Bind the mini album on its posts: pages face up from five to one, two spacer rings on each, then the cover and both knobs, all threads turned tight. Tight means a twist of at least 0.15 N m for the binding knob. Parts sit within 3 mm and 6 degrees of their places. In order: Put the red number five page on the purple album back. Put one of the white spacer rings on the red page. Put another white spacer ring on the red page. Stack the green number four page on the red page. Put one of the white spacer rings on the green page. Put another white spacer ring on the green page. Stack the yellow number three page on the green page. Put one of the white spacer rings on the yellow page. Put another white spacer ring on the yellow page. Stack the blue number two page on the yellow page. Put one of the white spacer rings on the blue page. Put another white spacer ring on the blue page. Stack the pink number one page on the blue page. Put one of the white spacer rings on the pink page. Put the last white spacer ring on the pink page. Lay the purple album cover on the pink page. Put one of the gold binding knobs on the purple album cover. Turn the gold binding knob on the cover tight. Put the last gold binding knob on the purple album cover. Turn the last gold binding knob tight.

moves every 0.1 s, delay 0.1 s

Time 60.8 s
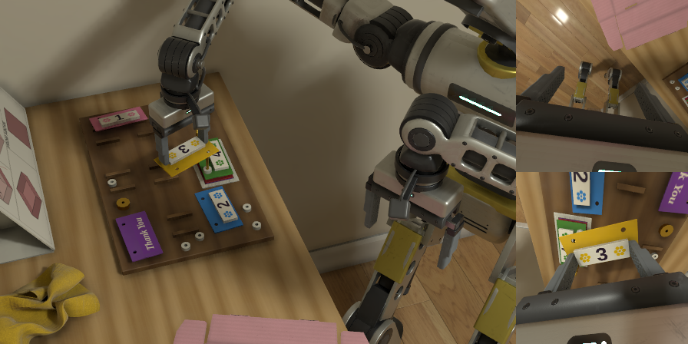C544 R474772548499600505409501459079e505697606 L558730452500600500423500563110e623691426

R515500514498551502500
R515500514498551501500
R516500513498551501500
R516500513498551500500
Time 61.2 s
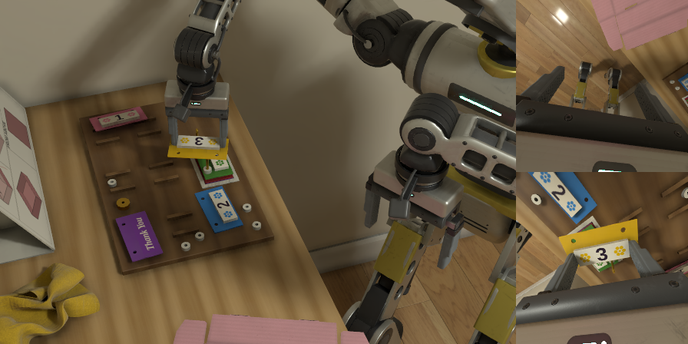C544 R480772553499600503403499524079e512686608 L558730452500600500423500563110e623691426

R515500513499551500500
R514499514499550500500
R514499513499546500500
R513500511499541500500
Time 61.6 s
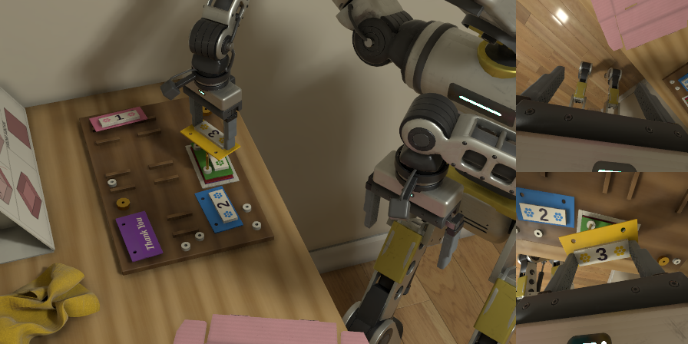C544 R486771558500600501443500582079e519677609 L558730452500600500423500564110e623691426

R508500507500528500500
R504500503500514500500
R502500501500505500500
R501500501500502500500
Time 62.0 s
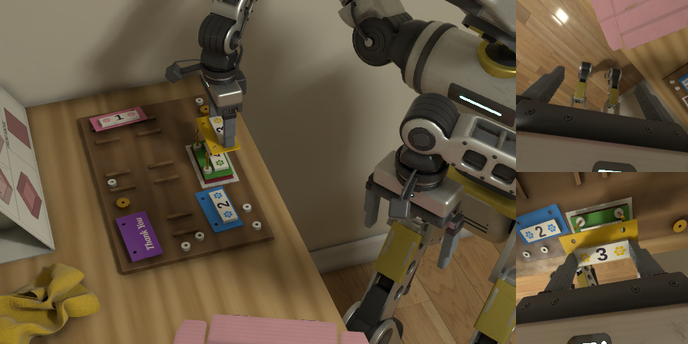C544 R489772560500600500467500595079e522674608 L558730452500600500423500564110e623691426

hold
R499500500
hold
hold
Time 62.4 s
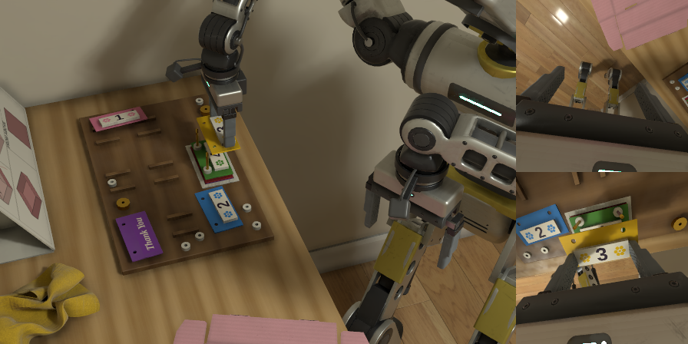C544 R489771560500600500468500595079e522674608 L558730452500600500423500564110e623691426

R498501500
R496502499
R493503499499500500500
R492504499499501500500
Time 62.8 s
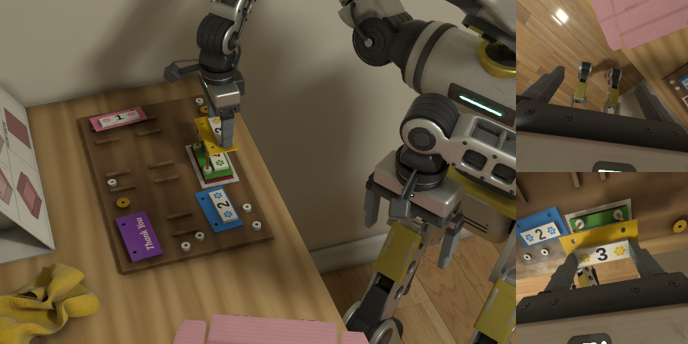C544 R487772560500600500468500595079e521675608 L558730452500600500423500564110e623691426

R494504499
R497503499
R499503500
R500504500
